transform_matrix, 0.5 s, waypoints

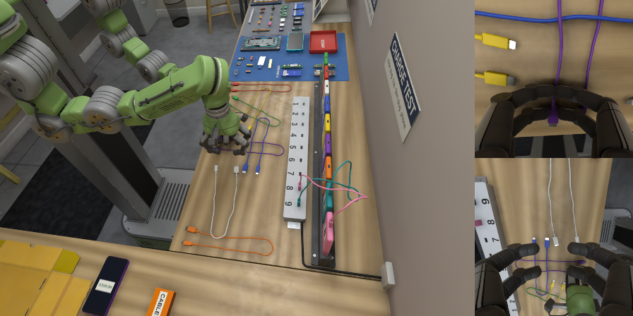R 519 -171 157, 0 0 -100, -100 0 0, 36, tips 18 -26 131, 18 26 130, -18 26 130, -18 -26 130. L 451 -5 1, -5 -4 -100, -5 -100 4, 0, tips 18 6 129, 18 -6 129, -18 -14 130, -18 13 130. Base. Camera 714 -647 756, -21 58 -78, 98 17 -14
right matrix: 0.000 -1.000 0.002 0.519 -1.000 0.000 0.000 -0.171 0.000 -0.002 -1.000 0.157; gripper: 0.036; thumb: 0.018 -0.026 0.131; index: 0.018 0.026 0.130; middle: -0.018 0.026 0.130; ring: -0.018 -0.026 0.130
left matrix: 0.997 -0.049 -0.051 0.451 -0.051 -0.998 -0.039 -0.005 -0.049 0.041 -0.998 0.001; gripper: 0.000; thumb: 0.018 0.006 0.129; index: 0.018 -0.006 0.129; middle: -0.018 -0.014 0.130; ring: -0.018 0.013 0.130
base: 0.000 0.000 0.000

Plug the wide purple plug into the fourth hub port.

right matrix: 0.000 -1.000 0.002 0.519 -1.000 0.000 0.005 -0.171 -0.005 -0.002 -1.000 0.157; index: 0.018 0.025 0.131; middle: -0.018 0.025 0.131; ring: -0.018 -0.026 0.131
left matrix: 0.976 -0.041 0.215 0.485 -0.034 -0.999 -0.034 -0.004 0.216 0.026 -0.976 0.062; gripper: 0.001; thumb: 0.018 -0.014 0.112; index: 0.018 0.024 0.102; middle: -0.018 0.018 0.104; ring: -0.018 -0.018 0.104
